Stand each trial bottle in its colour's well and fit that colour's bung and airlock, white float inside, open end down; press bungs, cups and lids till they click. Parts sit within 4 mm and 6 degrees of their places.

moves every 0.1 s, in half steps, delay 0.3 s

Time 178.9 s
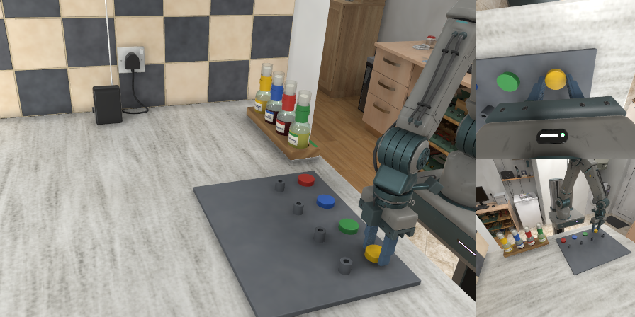C528 R581647431500600500534500406041e623522472

R472444598
R470448602
R470450602
R471450605
R469452606
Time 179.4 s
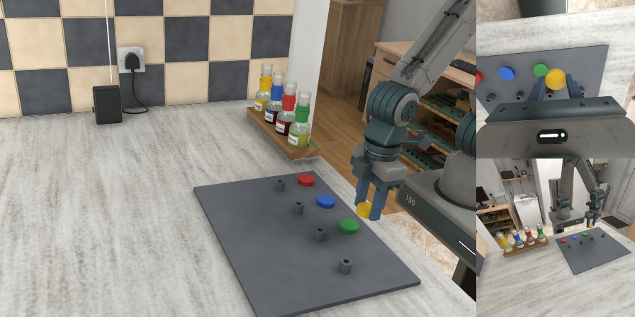C528 R576631447500600500535500406041e634516484

R469456606
R469458606
R469460606
R471462607
R470464608
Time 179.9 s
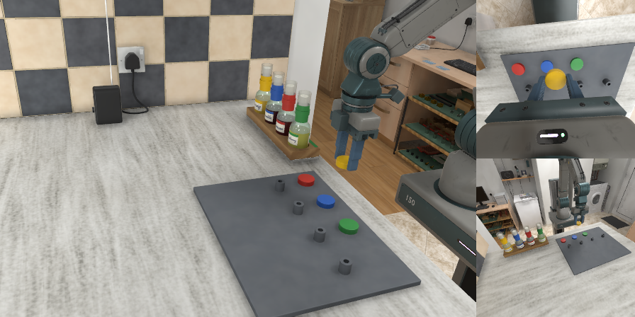C528 R568618474500600499535499406041e642514493

R469466610
R467468610
R467470610
R469472610503500499500
R469474610
